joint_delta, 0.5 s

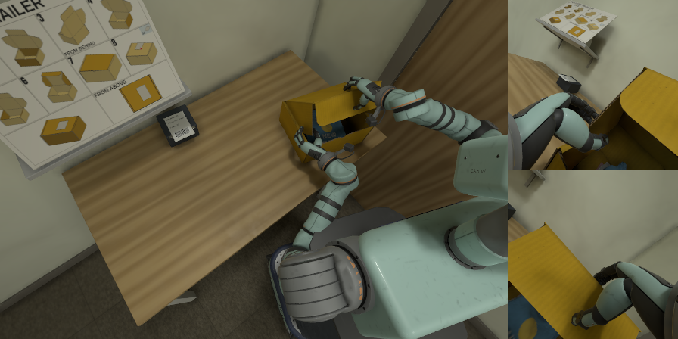R joints 50 44 -38 127 53 -106 90, 506 -115 251, 35 4 -94, 92 15 35, 55, tips 13 6 105, 17 74 106, 3 73 105. L joints 13 -5 -43 102 -47 -85 172, 481 21 155, 93 -32 -21, -32 -95 0, 26, tips 13 -20 105, 18 -59 106, 4 -59 105. Torso joints 267. Base. Camera 66 353 897, 40 -14 -91, -28 -96 3

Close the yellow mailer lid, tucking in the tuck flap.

R499500500500498502499483t500505500i500497500m500497500 L499502501502501502499501t500500500i500499500m500500500 B500500500
